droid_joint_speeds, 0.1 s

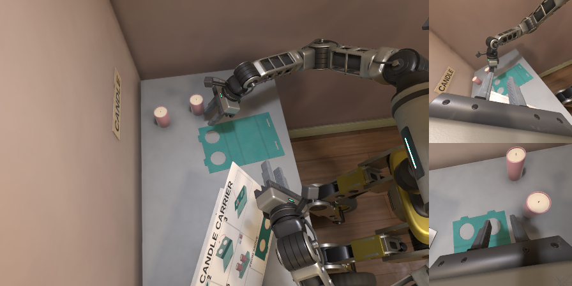R joints 36 47 -32 99 -132 72 17, 559 -288 77, 56 12 -82, 21 -98 -1, 41. L joints 44 26 -25 115 -88 74 -67, 409 3 286, 7 -94 -35, -75 18 -64, 30. Torso joints 353. Base. Camera 520 299 994, 3 -47 -88, -100 3 -5

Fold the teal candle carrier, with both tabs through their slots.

[-0.06, -0.08, -0.06, -0.19, -0.06, -0.18, -0.07, 0.63, 0.00, 0.00, 0.00, 0.00, 0.00, 0.00, 0.00, 0.72, 0.000, 0.000, 0.000, 0.00]
